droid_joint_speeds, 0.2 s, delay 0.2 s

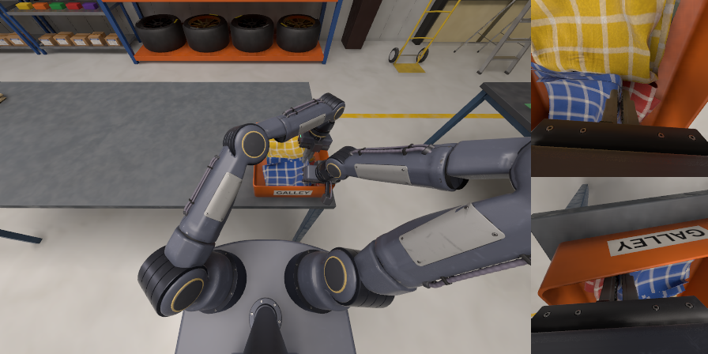R joints 4 12 11 133 -38 23 39, 380 -165 877, 31 17 -94, 0 98 18, 7. L joints -34 79 26 36 -38 98 -125, 482 -165 878, -17 17 -97, 0 -98 -18, 5. Torso joints 452. Base. Head 0 58. Camera 42 -2 1451, 53 0 -85, 0 -100 0

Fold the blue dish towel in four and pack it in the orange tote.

[0.00, 0.00, 0.00, 0.00, 0.00, 0.00, 0.00, 0.80, 0.00, 0.00, 0.00, 0.00, 0.00, 0.00, 0.00, 0.81, 0.000, 0.000, 0.000, 0.00, 0.00, 0.00]
